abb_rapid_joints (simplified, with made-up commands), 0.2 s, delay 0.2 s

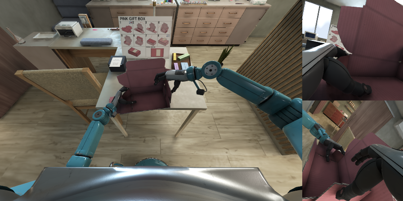R joints 63 44 -63 101 94 -42 -34, 507 -69 923, 12 35 -93, 28 89 37, 83, tips 15 -2 124, 21 96 125, 4 96 125. L joints 9 9 -6 84 106 -28 -44, 539 119 806, 39 -84 -38, -87 -22 -44, 85, tips 24 -2 125, 21 -102 126, 4 -103 125. Torso joints 279. Base. Head 0 56. Camera 148 0 1323, 56 0 -83, 0 -100 0
T_ROB_R: MoveAbsJ [62.7,43.8,-62.8,101.1,94.1,-42.3,-34.0], v10, fine, tool0;
T_ROB_R: g_MoveTo 83.3;
T_ROB_R: Set_thumb [15.4,-2.5,124.3];
T_ROB_R: Set_index [21.3,95.9,125.3];
T_ROB_R: Set_middle [4.0,95.6,125.3];
T_ROB_L: MoveAbsJ [8.8,9.3,-5.8,84.4,106.1,-28.0,-43.9], v10, fine, tool0;
T_ROB_L: g_MoveTo 85.3;
T_ROB_L: Set_thumb [23.9,-2.0,124.7];
T_ROB_L: Set_index [21.2,-101.6,125.5];
T_ROB_L: Set_middle [4.2,-102.9,125.5];
Set_torso [279.4];
Set_base [0.0,0.0,0.0];
Set_head [0.1,55.9];

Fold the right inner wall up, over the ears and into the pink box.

T_ROB_R: MoveAbsJ [62.7,43.7,-62.8,100.9,93.7,-41.9,-33.2], v10, fine, tool0;
T_ROB_R: g_MoveTo 82.0;
T_ROB_R: Set_thumb [15.4,-1.0,124.5];
T_ROB_R: Set_index [21.3,95.5,125.2];
T_ROB_R: Set_middle [4.1,95.8,125.3];
T_ROB_L: MoveAbsJ [9.0,7.9,-4.4,82.3,106.7,-29.7,-49.5], v50, fine, tool0;
T_ROB_L: g_MoveTo 88.4;
T_ROB_L: Set_thumb [-10.4,-1.9,119.9];
T_ROB_L: Set_index [23.4,-107.5,122.4];
T_ROB_L: Set_middle [4.2,-102.7,125.5];
Set_base [-0.1,0.0,0.0];
Set_head [0.0,55.9];
